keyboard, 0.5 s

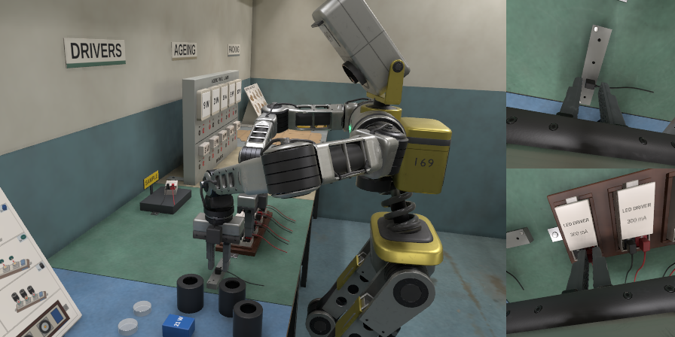R 7 492 1017, 0 100 0, 21 0 98, 8. L -65 506 859, 0 100 0, 98 0 -21, 25. Base. Camera 545, 1 29 96, 100 -4 0

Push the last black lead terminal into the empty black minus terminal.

R> r8 x8 L> a1 x20
